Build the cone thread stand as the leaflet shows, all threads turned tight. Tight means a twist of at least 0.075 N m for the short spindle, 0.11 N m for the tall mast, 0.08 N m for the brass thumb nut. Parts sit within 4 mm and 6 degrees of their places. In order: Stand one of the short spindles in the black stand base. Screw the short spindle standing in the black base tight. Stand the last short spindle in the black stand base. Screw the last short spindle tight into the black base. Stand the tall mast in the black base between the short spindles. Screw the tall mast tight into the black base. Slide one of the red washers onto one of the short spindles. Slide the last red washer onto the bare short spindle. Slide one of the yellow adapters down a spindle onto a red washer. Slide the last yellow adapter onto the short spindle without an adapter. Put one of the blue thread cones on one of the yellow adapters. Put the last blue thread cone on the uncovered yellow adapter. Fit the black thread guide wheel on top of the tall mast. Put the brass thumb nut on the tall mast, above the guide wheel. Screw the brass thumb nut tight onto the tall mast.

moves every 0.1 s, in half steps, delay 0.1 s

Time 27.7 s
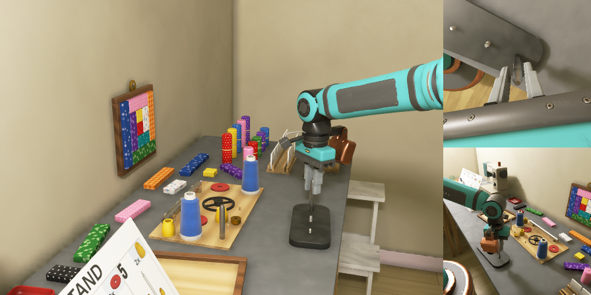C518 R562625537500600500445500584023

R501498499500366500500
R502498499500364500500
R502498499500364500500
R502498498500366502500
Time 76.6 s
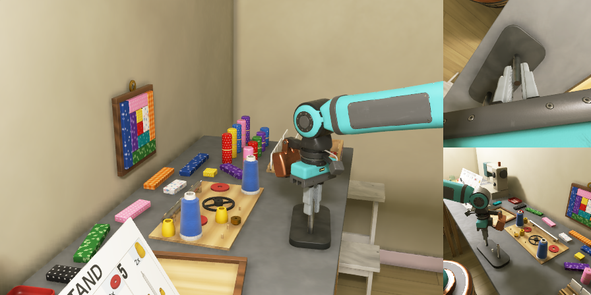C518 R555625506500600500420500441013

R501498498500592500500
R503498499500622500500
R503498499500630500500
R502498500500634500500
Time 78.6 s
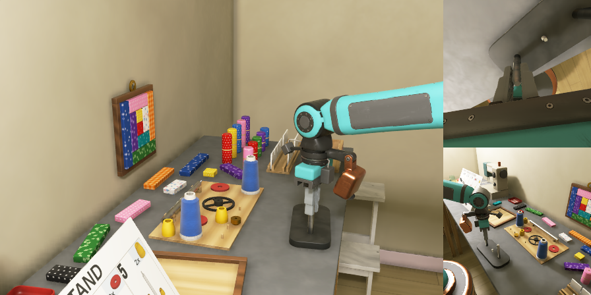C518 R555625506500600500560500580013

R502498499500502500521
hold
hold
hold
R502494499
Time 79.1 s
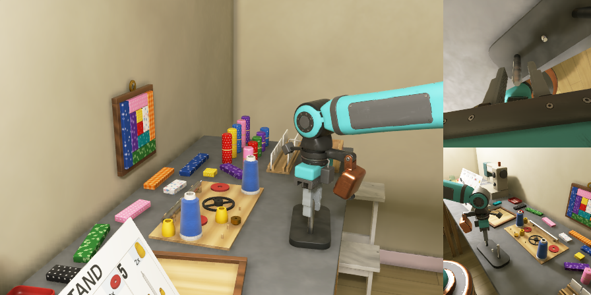C518 R555625506500600500560500580034

R502476499
R498454501500498500500
R482432516498490501500
R461424532496476501500
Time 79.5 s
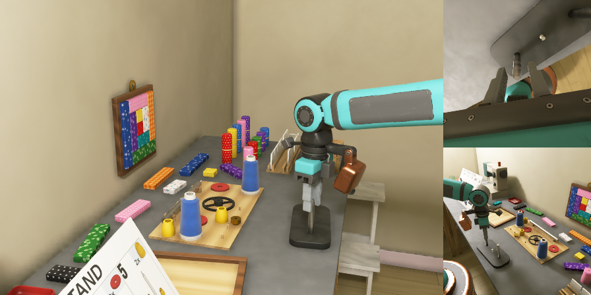C518 R555621507500600500560500580034

R438440550492446503500
R425466560488416508500
R426488560486394512500
R434496552486386514500
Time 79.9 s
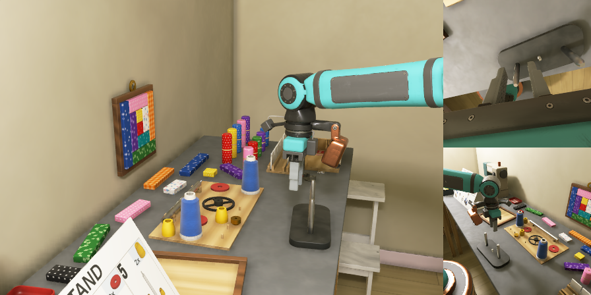C518 R544611515498600494529506596034

R445498542488386519500
R451498535489386522500
R452500535488386525500
R453500533489386528500
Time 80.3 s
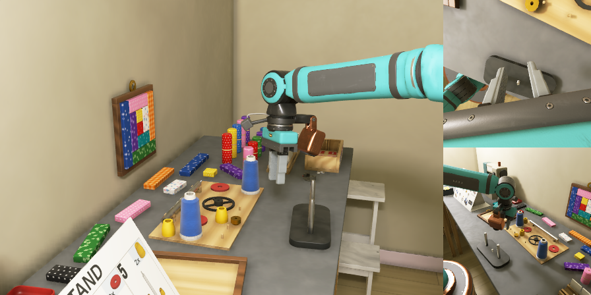C518 R534611523495598484460513591034

R452502533490388531500
R454502532491388534500
R454500535493390538500
R452500533493390542500
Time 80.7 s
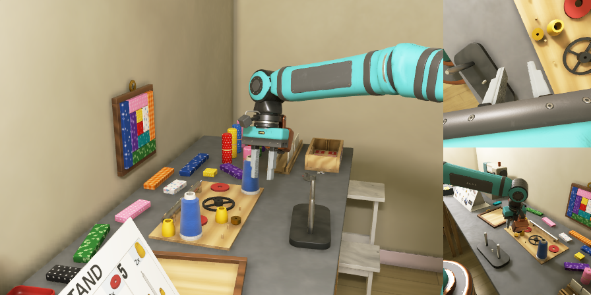C518 R526612529492596472410505544034

R453500534494392545500
R454502532495394546500
R454502534496394550500
R454500533496396552500
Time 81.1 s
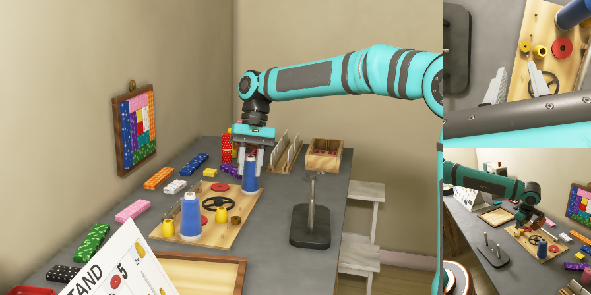C518 R518612535488592462404480481034

R453502534497396555500
R453502533499398559500
R453502533498400562500
R455500534500402565500
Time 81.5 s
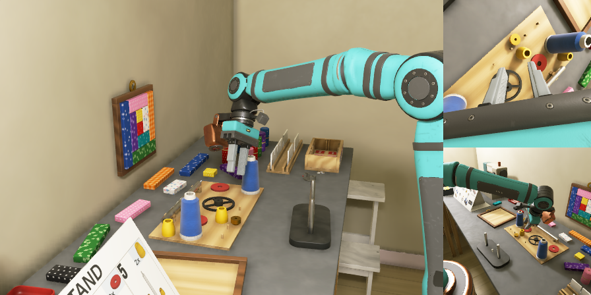C518 R509613542485587452444453432034

R455502533501404567500
R454502534502406568500
R453504533503408571500
R453504535502410574500
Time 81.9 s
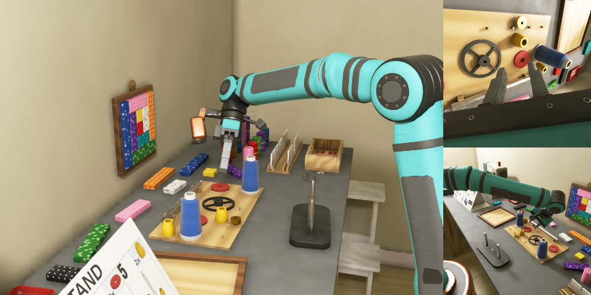C518 R501614548483581443511444418034

R450506535504412577500
R446506539504414580500
R437510546506418581500
R429518556505424576500
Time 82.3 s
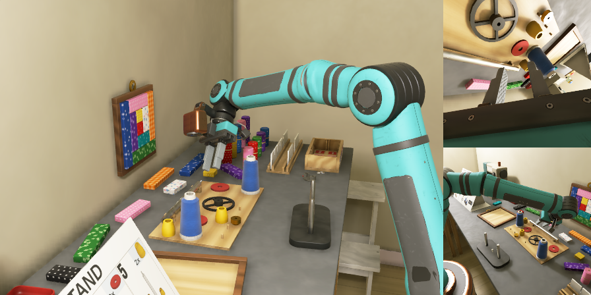C518 R493615554480574436566462435034

R428530557504440561500
R434538551503460544500
R455540532501480523500
R478536516501492510500
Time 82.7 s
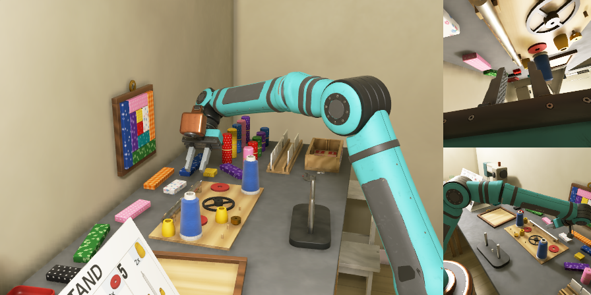C518 R480621565478567429595497469034

R492524502
hold
hold
hold
